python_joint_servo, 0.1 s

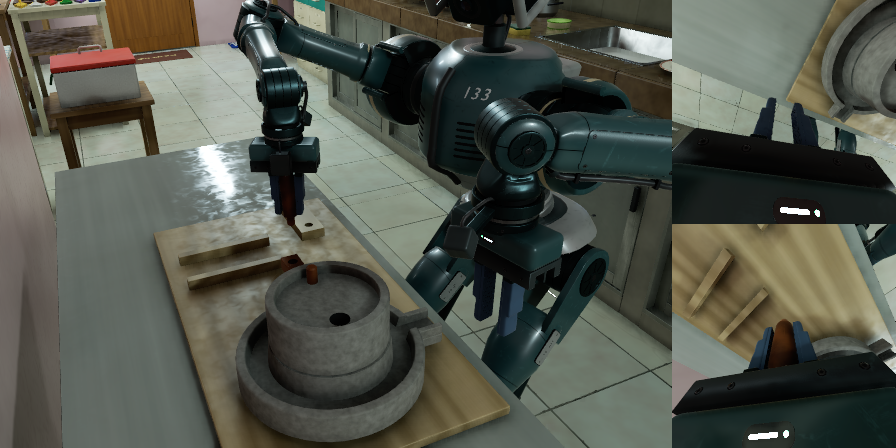R joints 116 29 -107 106 -69 80 22, 412 -80 163, 0 1 -100, -77 64 1, 26. L joints 138 69 -124 100 -73 99 28, 413 397 224, -1 1 -100, 2 -100 -1, 23. Torso joints 258. Base. Camera 840 755 637, -47 -74 -48, -84 54 -3
right.servo_j([2.029, 0.498, -1.862, 1.855, -1.198, 1.397, 0.387])
right.gripper.move(0.026)
left.servo_j([2.415, 1.204, -2.170, 1.740, -1.267, 1.736, 0.489])
left.gripper.move(0.023)
torso.move(0.258)
base.move(0.000, 0.000, 0.000)

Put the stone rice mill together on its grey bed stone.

right.servo_j([2.013, 0.343, -1.834, 1.668, -1.163, 1.417, 0.361])
right.gripper.move(0.000)
